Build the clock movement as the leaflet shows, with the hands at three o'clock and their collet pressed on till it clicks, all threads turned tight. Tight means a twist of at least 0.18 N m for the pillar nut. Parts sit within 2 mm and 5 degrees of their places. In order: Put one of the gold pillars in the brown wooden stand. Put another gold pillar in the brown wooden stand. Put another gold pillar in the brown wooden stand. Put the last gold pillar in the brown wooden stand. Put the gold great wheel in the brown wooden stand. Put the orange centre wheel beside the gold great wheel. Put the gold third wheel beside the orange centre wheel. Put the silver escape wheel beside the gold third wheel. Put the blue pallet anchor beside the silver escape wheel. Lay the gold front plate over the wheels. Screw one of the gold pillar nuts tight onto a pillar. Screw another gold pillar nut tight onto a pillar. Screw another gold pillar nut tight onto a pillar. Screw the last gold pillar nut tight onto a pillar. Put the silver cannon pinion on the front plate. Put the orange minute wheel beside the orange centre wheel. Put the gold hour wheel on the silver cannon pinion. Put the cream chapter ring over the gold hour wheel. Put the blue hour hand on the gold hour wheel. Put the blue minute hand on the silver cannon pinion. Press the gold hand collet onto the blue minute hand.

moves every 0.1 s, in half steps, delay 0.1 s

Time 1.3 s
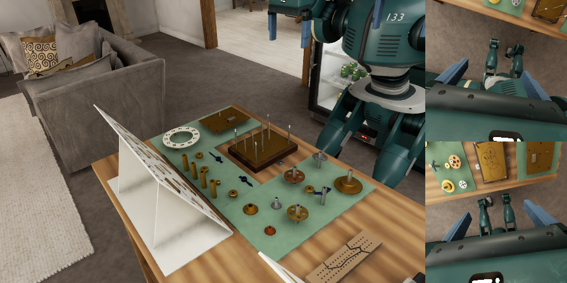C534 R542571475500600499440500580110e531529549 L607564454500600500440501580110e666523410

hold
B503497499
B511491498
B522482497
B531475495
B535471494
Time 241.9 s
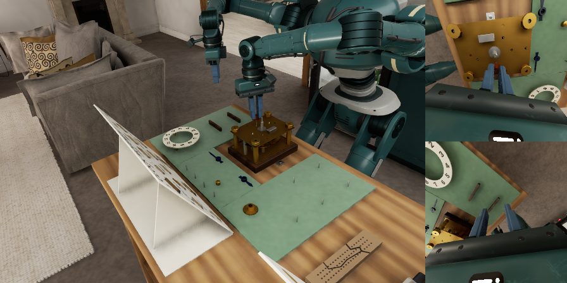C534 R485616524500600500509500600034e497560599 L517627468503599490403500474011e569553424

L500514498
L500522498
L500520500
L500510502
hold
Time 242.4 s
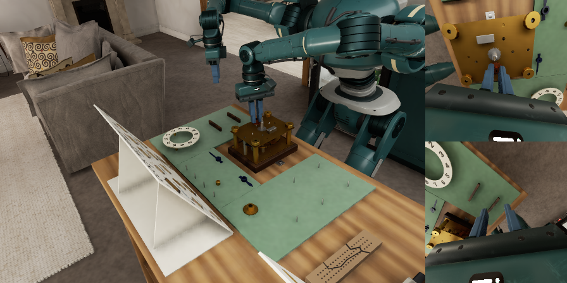C534 R485616524500600500509500600034e497560599 L517631468503599490403500474011e568555424

hold
L500510500
L500520500
L500516500
hold
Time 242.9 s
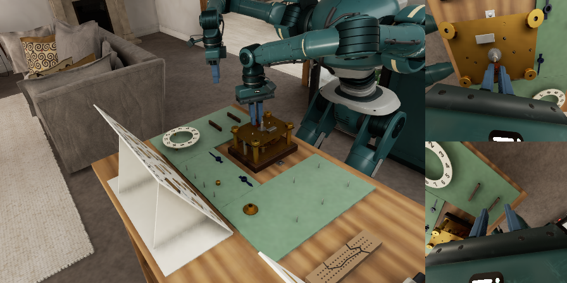C534 R485616524500600500509500600034e497560599 L517633468503599490403500474010e568556424

hold
L500502500500500500524
hold
hold
hold
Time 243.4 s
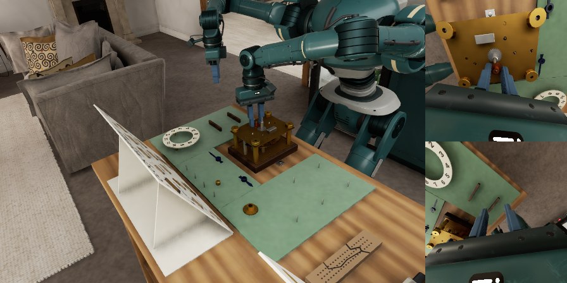C534 R485616524500600500509500600034e497560599 L517634468503599490403500474021e568557424

hold
hold
L500488500
L500470500
L500452498
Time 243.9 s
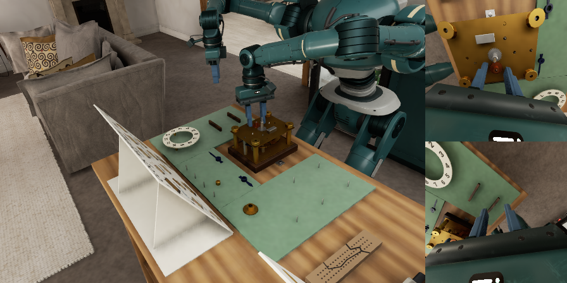C534 R485616524500600500509500600034e497560599 L517633468503599490403500474034e568556424

L500442500
L496444481
L491458448502500500500
L486480418
L484502403504500501500
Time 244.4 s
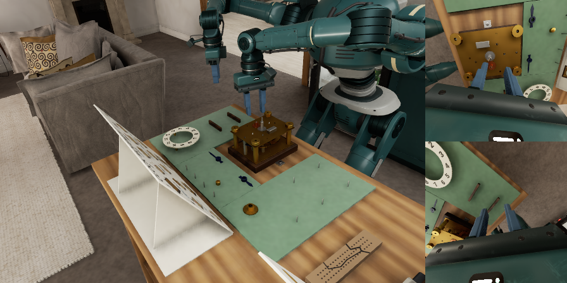C534 R485616524500600500509500600034e497560599 L516619461502600491403500474034e572551421

L485518399504500501500
L485524401
L484528403502500500500e522522473
L484530403504500502500e517522476
L484534403
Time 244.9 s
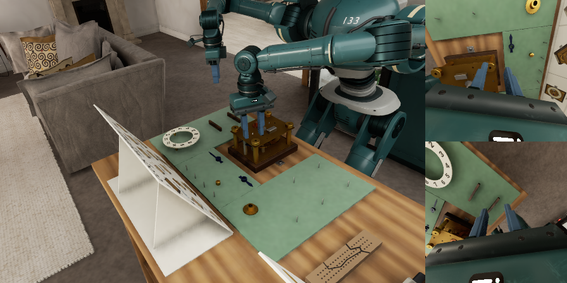C534 R485616524500600500509500600034e497560599 L512623438502600494403500474034e579556412

L484536403502500502500
L486540407504500501500
L486542407
L485546411502500502500
L485552415502500502500
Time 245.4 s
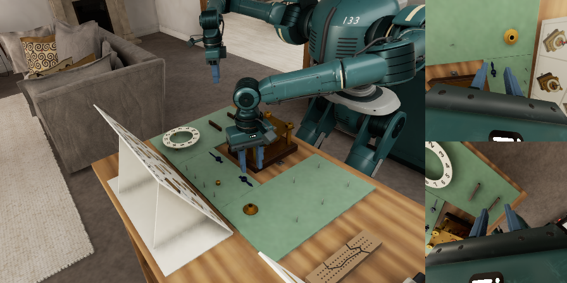C534 R485616524500600500509500600034e497560599 L507634411501600498403500474034e581565408

L489552428
L492550451502500500500
L495536473
hold
L498502498500500502500
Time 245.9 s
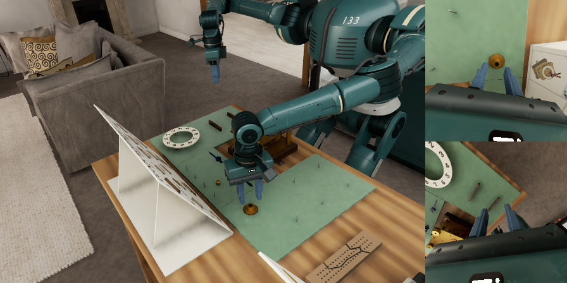C534 R485616524500600500509500600034e497560599 L505646397500600500403500474034e577576409

hold
hold
L500514500
L500526500
L500530502
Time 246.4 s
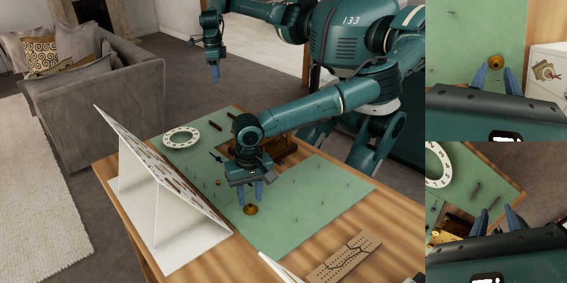C534 R485616524500600500509500600034e497560599 L504648397500600500403500474034e577576409

L500526500
L500520500
L500516500
hold
hold
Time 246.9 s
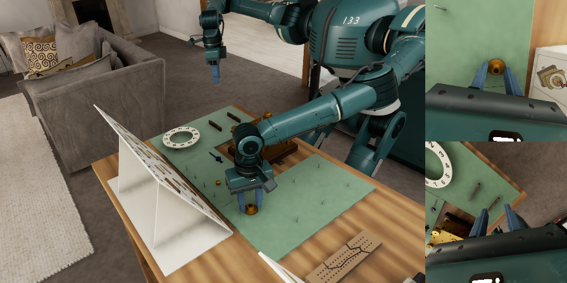C534 R485616524500600500509500600034e497560599 L504653397500600500403500474034e576580410

hold
L500500500500500500466
hold
hold
hold
hold
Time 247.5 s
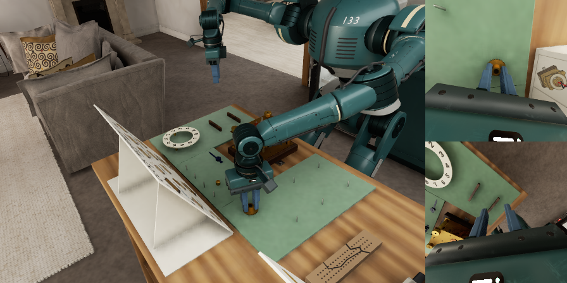C534 R485616524500600500509500600034e497560599 L504654397500600500403500474018e576580410

hold
L500498500
L500486500
L499470504
L507446527500496500500
L513428556500494500500
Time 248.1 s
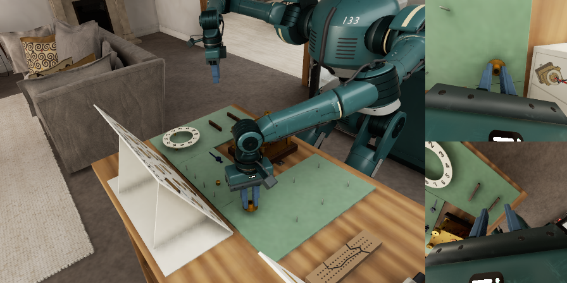C534 R485616524500600500509500600034e497560599 L504650398500600500403500474017e577578410

L518426577500494500500
L520434591500492500500e519442490
L522442596502492498500
L524444598502492498500
L523448602502492498500
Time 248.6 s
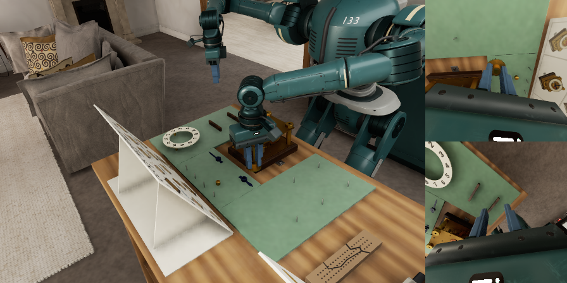C534 R485616524500600500509500600034e497560599 L510632419500600500405499468017e583564406

L525452604500492500500
L525456606500494500500
L525458606500494500500
L525466606502492498500e482464528
L525474604502492498500
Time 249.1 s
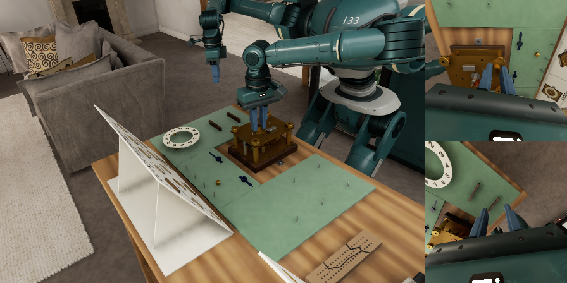C534 R485616524500600500509500600034e497560599 L517620446500600499408499462017e582555409

L521494585
L514510560500496500500
L506512533
hold
L500500500
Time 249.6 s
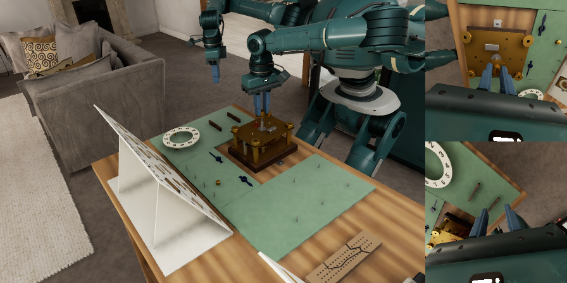C534 R485616524500600500509500600034e497560599 L521620463500600499409500458017e578550415

hold
hold
L500504498
L500510498502500500500
L500522498
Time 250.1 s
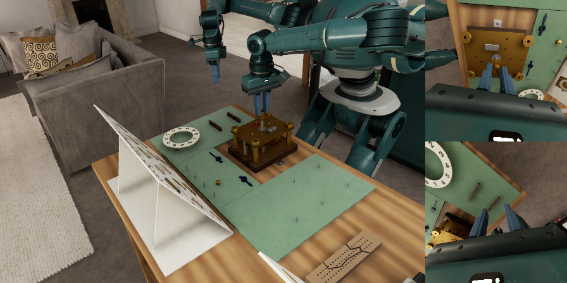C534 R485616524500600500509500600034e497560599 L521621463500600500409500458017e578550415

L500530500
L500530502
L500524500
L500514500
hold
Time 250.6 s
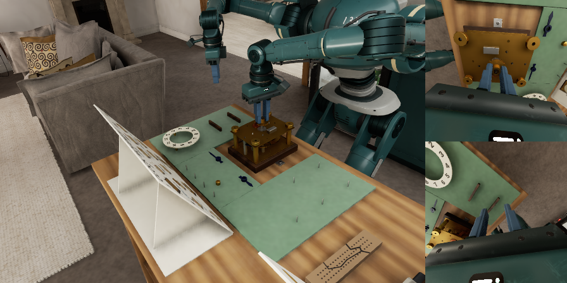C534 R485616524500600500509500600034e497560599 L521627463500600500409500458017e577554414

hold
L500500500
L500502500
L500512500
L500522500
L500522500
L500518500
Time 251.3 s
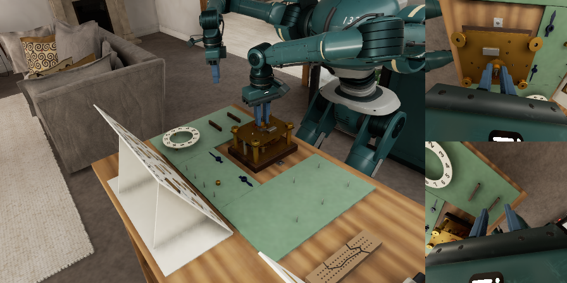C534 R485616524500600500509500600034e497560599 L521630463500600501409500458017e576555414

L500510500
hold
hold
R498500500500498500508 L500502500500500500510
hold
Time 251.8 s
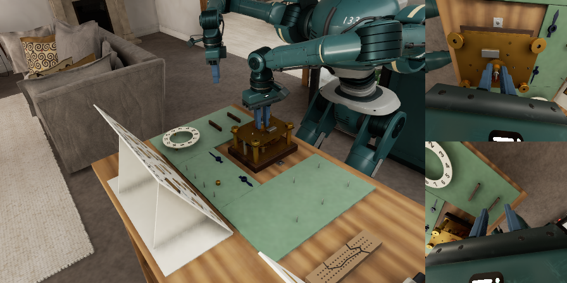C534 R485616524500600500509500600036e497560599 L521632463500600500409500458017e576556414

hold
hold
L500490500
L500474500
R494504487500510500500 L500458500
R479514463500528500500 L502448500
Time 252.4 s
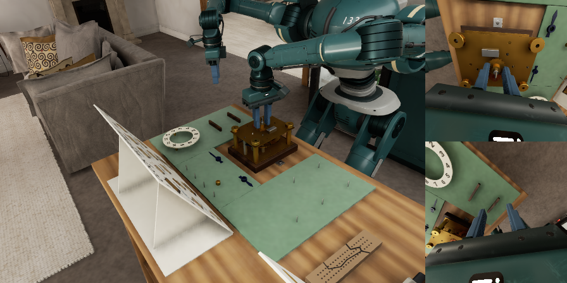C534 R485616524500600500508500600042e497560599 L521631463500600500409500458027e576555414

R463524443500540500500 L512442485500506500500
R456532432502548500500 L531438460500516500500e548468474
R457534428500550502500 L550446438500526500500e570474457
R457536428500552502500 L564460424500530500500
R457538430500552502500 L569472418500528498500
